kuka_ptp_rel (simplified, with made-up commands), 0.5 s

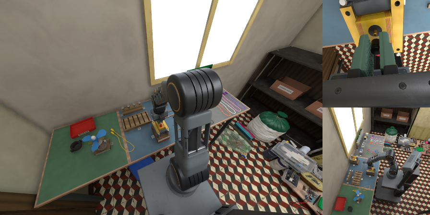R joints 4 11 130 0 39 -4, 392 -26 172, 0 0 -100, 1 -100 0, 12. Torso joints 517. Base. Camera 11 134 763, 61 -27 -75, -41 -91 0

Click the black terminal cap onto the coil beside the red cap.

PTP_REL {A1 -0.05, A2 2.62, A3 -0.47, A4 0.00, A5 -2.08, A6 0.58}
GRIP(0.4)
